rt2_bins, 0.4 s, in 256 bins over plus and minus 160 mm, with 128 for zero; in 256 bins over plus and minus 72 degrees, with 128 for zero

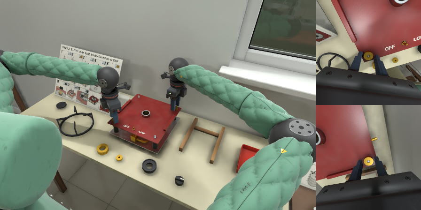R 767 141 107, -1 0 -100, 99 13 -1, 36. L 516 299 107, 0 0 -100, -36 -93 0, 35. Base. Camera 121 -279 731, 60 49 -63, 64 -76 2

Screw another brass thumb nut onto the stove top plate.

0 73 134 143 128 127 130 154 93 180 141 128 127 143 150 128 128 128
